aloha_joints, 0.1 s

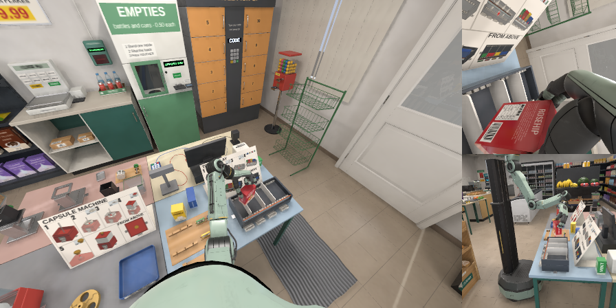R joints 15 24 87 -49 -101 24, 546 -293 229, -50 -24 -83, 44 -90 0, 83, tips 19 5 149, 31 107 150, 9 107 149, -13 52 67. Torso joints 746. Base. Head -21 43. Camera 108 -29 975, 68 -26 -68, -35 -94 0
[0.255, 0.412, 1.515, -0.862, -1.755, 0.417, 0.72, 0.019, 0.005, 0.149, 0.031, 0.107, 0.150, 0.009, 0.107, 0.149, -0.013, 0.052, 0.067, 0.746, 0.000, 0.000, 0.000, -0.361, 0.752]

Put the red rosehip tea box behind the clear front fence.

[0.330, 0.474, 1.363, -0.883, -1.809, 0.582, 0.59, 0.020, 0.031, 0.148, 0.030, 0.093, 0.150, 0.008, 0.093, 0.148, -0.013, 0.051, 0.068, 0.746, 0.000, 0.000, 0.000, -0.361, 0.752]
